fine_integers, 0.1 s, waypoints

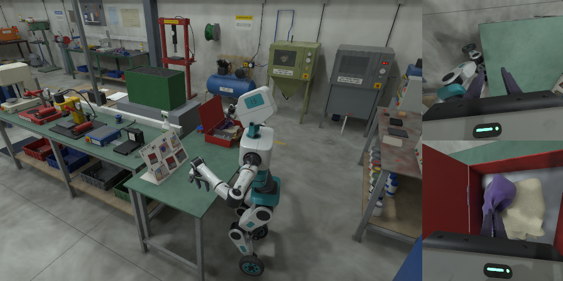R 425 -765 92, 31 -27 -91, -87 31 -38, 5. L 329 323 150, -5 -29 -95, 99 -17 0, 50. Base. Camera -59 1495 1219, 24 -83 -50, -96 -27 0
42546,-76548,9164,-16743,24589,-6161,487,32914,32264,15029,22362,18889,-3415,4986,0,0,0

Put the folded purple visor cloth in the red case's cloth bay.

37997,-75000,5969,-16655,24496,-6316,127,32891,32222,14960,22447,18842,-3469,4986,29,6,-6
